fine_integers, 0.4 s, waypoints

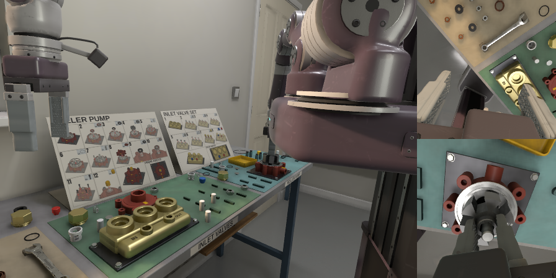R 150 -611 100, 0 -1 -100, 1 -100 1, 28. L 506 236 286, 0 0 -100, 36 -93 0, 94. Base. Camera 138 557 378, 26 -95 -20, -96 -27 5
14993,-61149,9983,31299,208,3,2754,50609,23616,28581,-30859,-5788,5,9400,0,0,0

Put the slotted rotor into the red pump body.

14993,-61149,7983,31331,117,21,1736,50608,23649,28578,-30886,-5668,-35,9400,7,17,1
